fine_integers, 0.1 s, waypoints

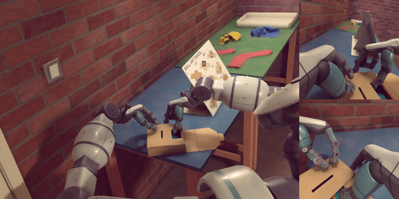R 858 137 50, -20 44 -88, 96 28 -7, 31, tips 23 25 155, 22 100 158, 9 54 83. L 865 217 77, -19 -64 -75, -93 35 -7, 7, tips 21 -43 153, 30 -73 154, 6 -68 152. Base. Camera -301 391 847, 87 -13 -47, -22 -97 -13
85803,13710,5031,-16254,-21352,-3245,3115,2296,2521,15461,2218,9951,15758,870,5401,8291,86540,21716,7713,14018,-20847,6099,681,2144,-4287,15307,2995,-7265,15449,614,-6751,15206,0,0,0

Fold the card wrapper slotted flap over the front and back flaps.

85885,13764,4986,-16216,-21366,-3210,3474,2093,1924,15362,2218,9907,15554,870,5396,8022,86579,21850,6499,14061,-20771,5942,1378,2179,-4291,15314,2976,-7325,15494,415,-8202,15856,-17,-19,0
